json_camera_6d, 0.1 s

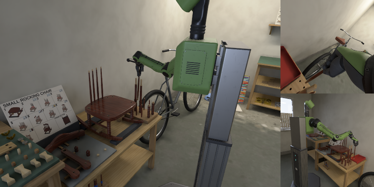R -13 -164 1679, -1 89 46, 20 -45 87, 0, tips 15 38 124, 24 48 125, 6 55 126, -10 41 59. Base. Camera 838, 3 -92 -39
{"arm": {"position": [-0.013, -0.164, 1.679], "rotation": [-0.980, -0.099, 0.174, 0.200, -0.450, 0.871], "gripper": 0.000, "thumb": [0.015, 0.038, 0.124], "index": [0.024, 0.048, 0.125], "middle": [0.006, 0.055, 0.126], "ring": [-0.010, 0.041, 0.059]}, "base": [0.000, 0.000, 0.000]}

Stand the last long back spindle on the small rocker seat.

{"arm": {"position": [-0.045, -0.197, 1.650], "rotation": [-0.996, -0.060, 0.069, 0.088, -0.452, 0.888], "gripper": 0.000, "thumb": [0.016, 0.043, 0.123], "index": [0.023, 0.046, 0.125], "middle": [0.006, 0.051, 0.124], "ring": [-0.010, 0.041, 0.059]}, "base": [0.000, 0.000, 0.000]}
